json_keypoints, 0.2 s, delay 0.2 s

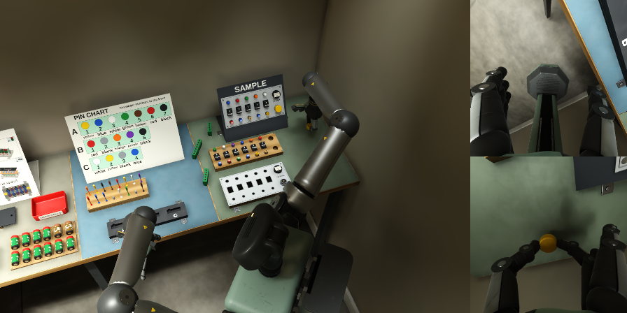R 130 -796 932, 2 -3 -100, 50 -86 4, 25, tips 0 -22 144, 23 89 140, 0 20 146, -23 80 145. L 485 21 946, 0 0 -100, 0 -100 0, 126, tips 0 76 145, 23 -74 147, 0 -74 147, -23 -74 147. Base. Camera -41 482 2385, 23 -55 -80, -92 -38 0
{"right": {"points": [128.2, -792.1, 1051.7, 119.1, -776.4, 931.0, 141.6, -815.0, 932.6], "thumb": [0.0, -22.5, 144.3], "index": [23.0, 89.3, 139.9], "middle": [0.0, 19.9, 145.7], "ring": [-23.0, 80.0, 144.6]}, "left": {"points": [485.7, 20.2, 1066.1, 485.2, -52.5, 945.8, 485.1, 93.6, 946.3], "thumb": [0.0, 75.7, 144.9], "index": [23.0, -74.0, 146.6], "middle": [0.0, -74.0, 146.6], "ring": [-23.0, -74.0, 146.6]}, "base": [0.0, 0.0, 0.000]}

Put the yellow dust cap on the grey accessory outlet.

{"right": {"points": [125.4, -788.8, 1054.6, 120.3, -779.8, 934.1, 135.4, -805.8, 935.2], "thumb": [0.0, -8.0, 139.4], "index": [23.0, 90.2, 139.2], "middle": [0.0, -2.2, 136.9], "ring": [-23.0, 79.5, 144.8]}, "left": {"points": [482.9, 23.7, 1067.3, 482.7, -49.4, 947.4, 482.7, 96.7, 947.3]}, "base": [-37.8, 48.2, 0.002]}
